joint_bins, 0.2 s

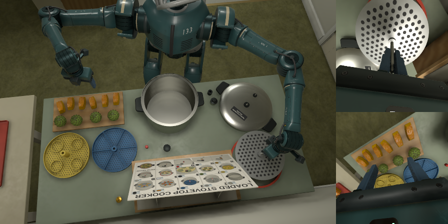R joints 114 78 -93 116 -77 106 -139, 360 -359 1021, 0 -1 -100, 1 100 -1, 70. L joints 112 54 -120 62 -73 86 -134, 536 473 948, 0 0 -100, 68 -73 0, 10. Torso joints 334. Base. Camera 777 60 1962, -34 -4 -94, -13 99 1

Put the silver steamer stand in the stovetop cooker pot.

128 127 128 127 128 128 128 162 162 154 122 180 122 145 140 1 128 128 128 128
